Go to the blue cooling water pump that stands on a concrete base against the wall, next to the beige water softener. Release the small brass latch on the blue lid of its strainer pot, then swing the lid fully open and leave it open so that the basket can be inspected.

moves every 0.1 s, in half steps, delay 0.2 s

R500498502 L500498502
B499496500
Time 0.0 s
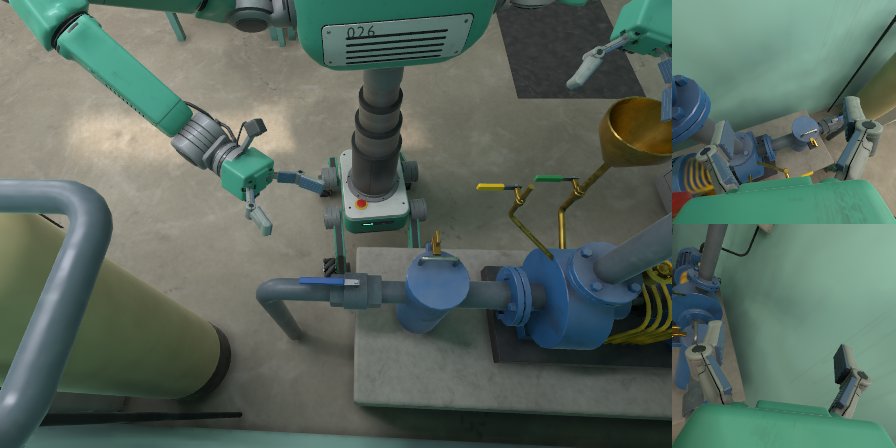C563 R478623322581507442448462424116e384561390 L591592343466550420406480528116e680595421

R500496502 B498487498
B497474497
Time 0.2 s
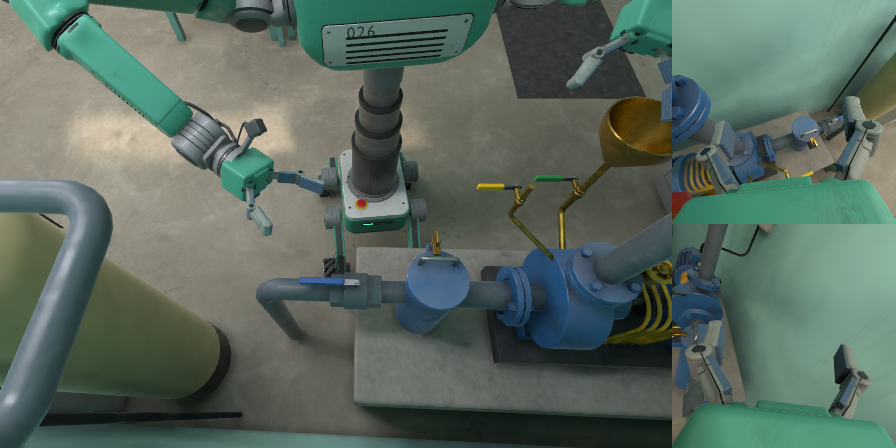C563 R478623322581507442448462424116e384561390 L591593343466550420406480528116e680595421

B495461496
B493450494
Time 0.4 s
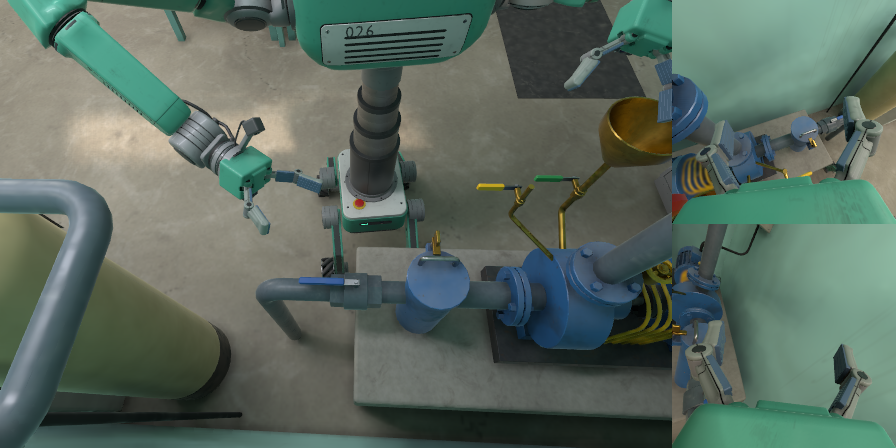C563 R475622323581508441448461424116e378561391 L587593343465550421406479528116e674595420

B491443493
B491439493
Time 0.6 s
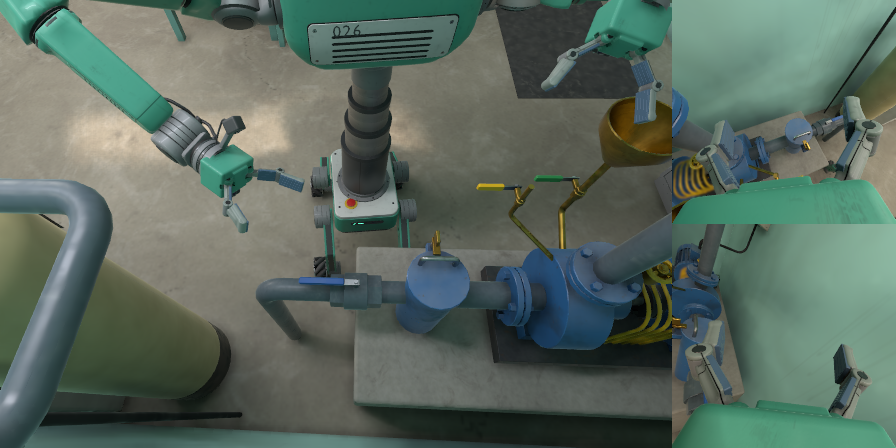C563 R462623324580507440447462424116e366562393 L575593343464550421407480529116e663594418

L497496504 B491439492
B491441492
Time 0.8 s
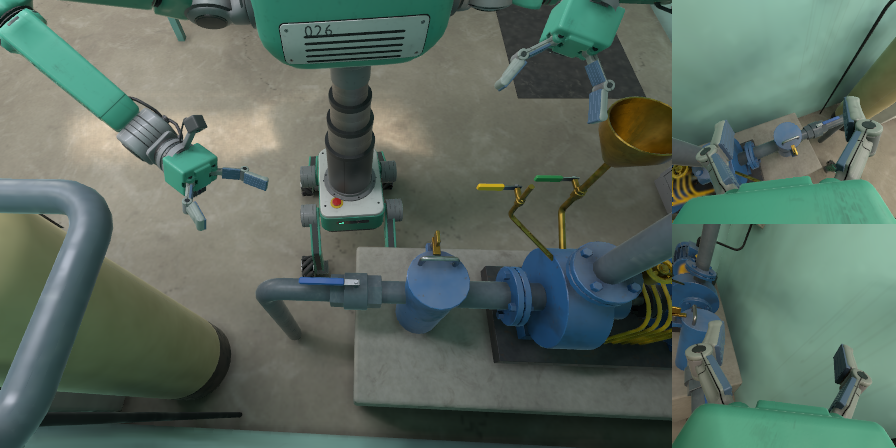C563 R445623325579507439446462425116e352562396 L557592344464550421407481530116e649594417

B491446493
B493453494
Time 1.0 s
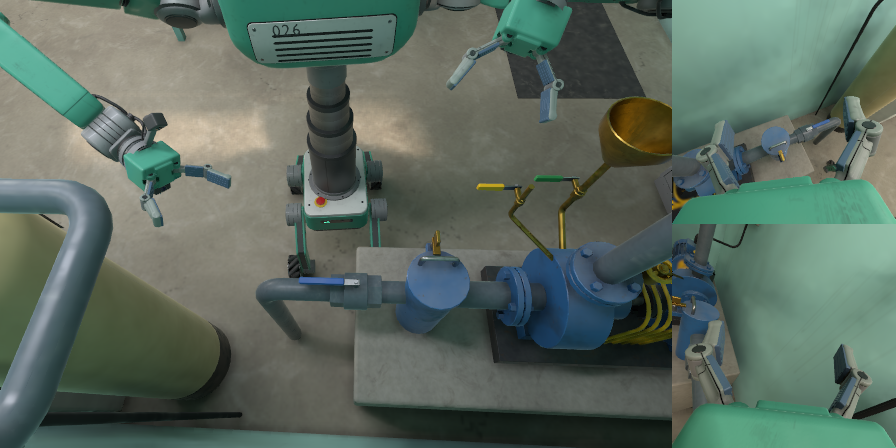C563 R430623327579507439445462426116e338561399 L542592344463550422407481531116e636594418

B495462495
B496473497
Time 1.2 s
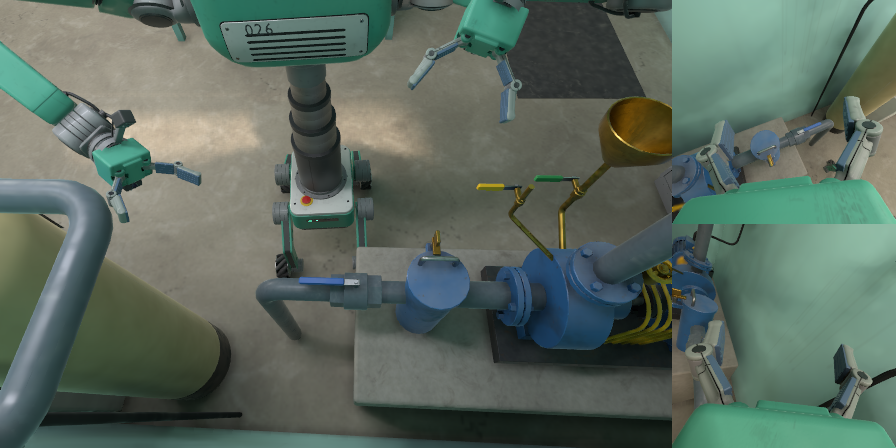C563 R418623329578507438445462426116e328561401 L530592345463550422407481532116e625595419

B498485498
hold
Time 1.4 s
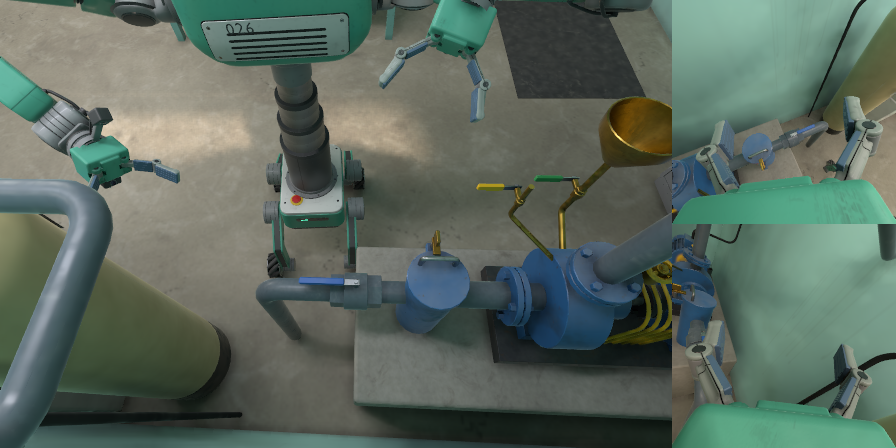C563 R410623330578507438444462426116e321561402 L523592345462550422407481532116e618595419

hold
hold
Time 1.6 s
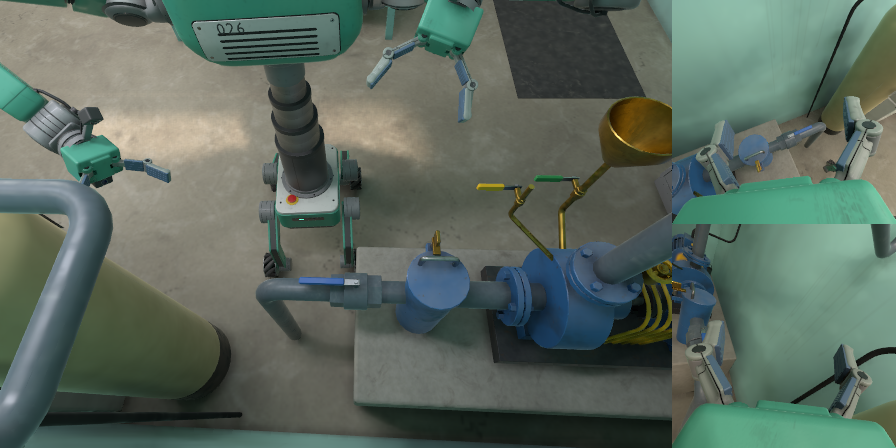C563 R409623330578507437444462426116e320560402 L522592345462550422407481533116e617596420

hold
hold
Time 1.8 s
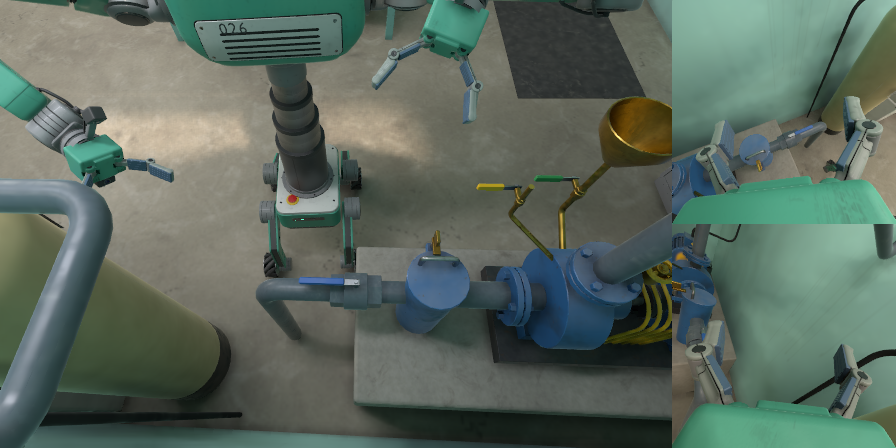C563 R412623330578507438444462426116e321560402 L525593345462550422408480533116e618595420

hold
hold
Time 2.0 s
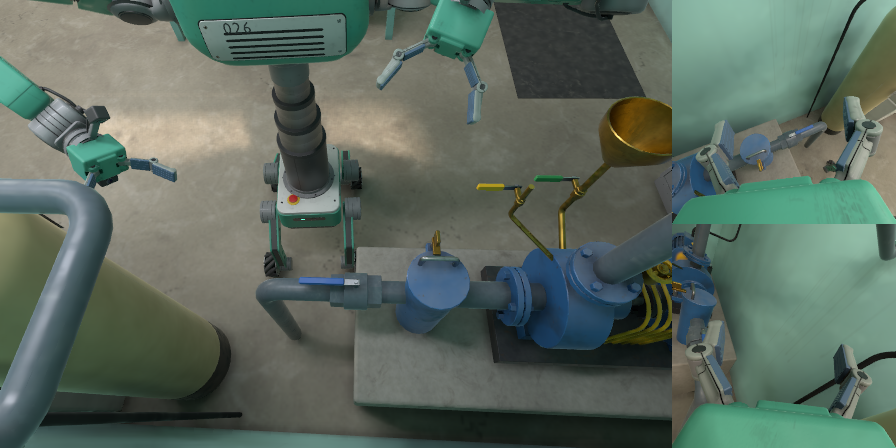C563 R411623330578507437444462426116e320561402 L524593345462550422408480533116e617595418

hold
hold
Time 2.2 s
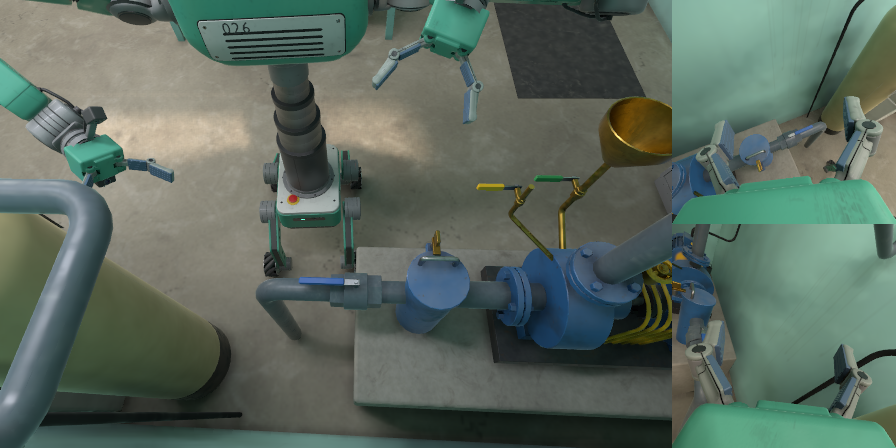C563 R410623330578507437444462426116e319561402 L523592345462550422408480533116e617595418

hold
L506510497500500500460 B500500500
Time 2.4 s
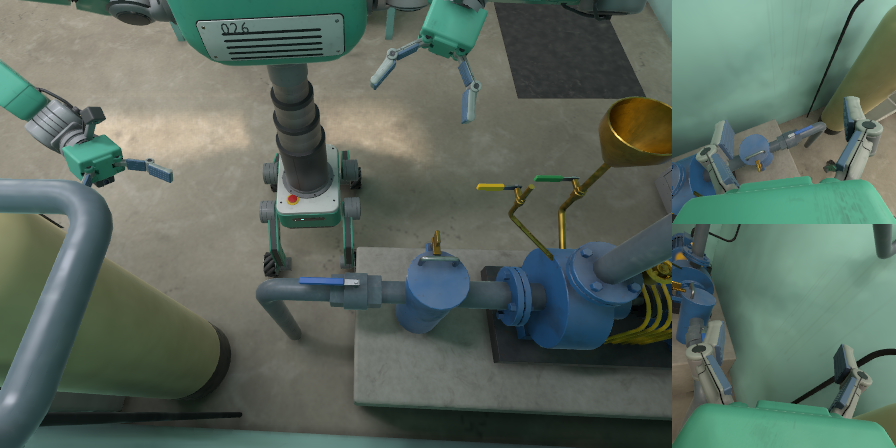C563 R410623330578507437444462426116e319561402 L523592345462550422408480533116e617595418

L513526489500498498460
L524546481502496496460
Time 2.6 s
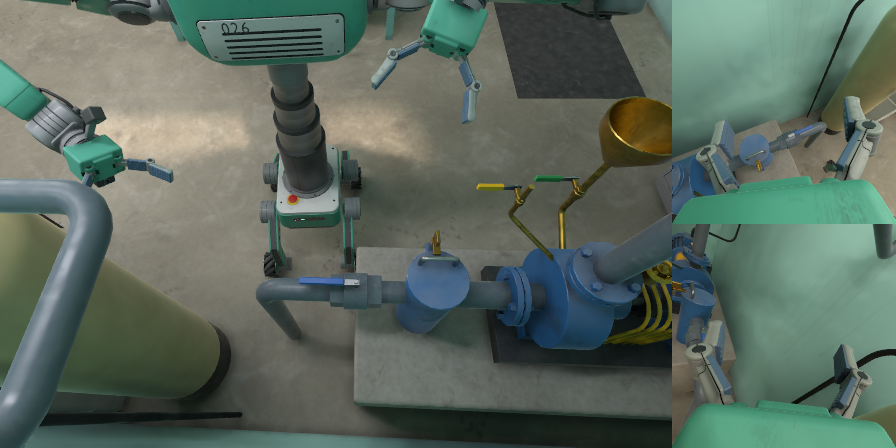C563 R410623330578507437444462426116e319561402 L524593345462550422408480533116e617595419

L531560473504496496500
L538574468504494496460
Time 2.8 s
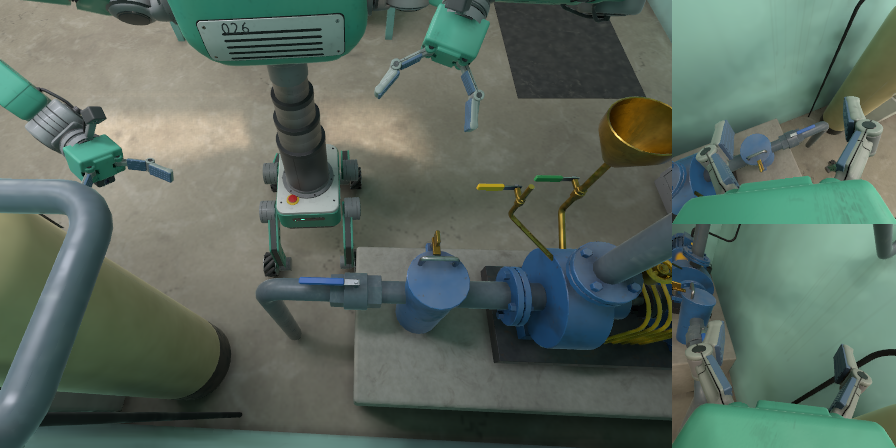C563 R410623330578507437444462426116e319561402 L526598342464551422407481531115e618597420

L542584466503492494460
L542590466503492492460
